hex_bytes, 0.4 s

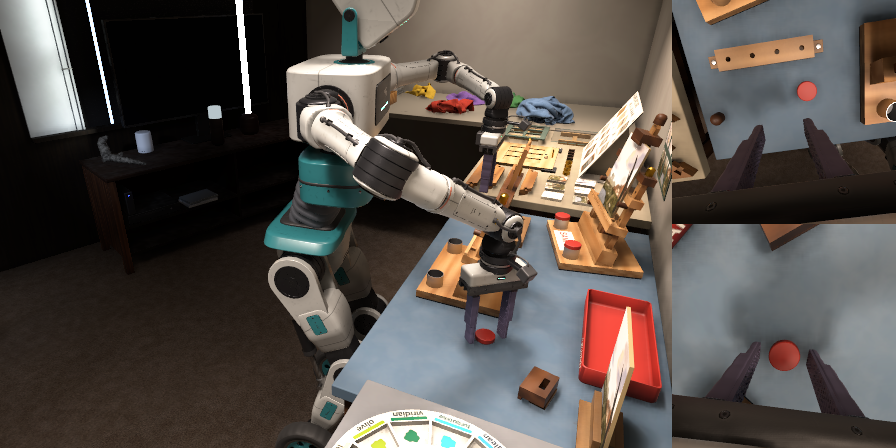R 315 662 839, 0 100 -1, -97 0 -22, 64. L 449 532 1378, -1 100 0, -45 0 -89, 54. Base. Camera 669, 0 43 90, 100 1 0

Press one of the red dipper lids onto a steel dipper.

800800800800800800C2E800800800800800800947800800800
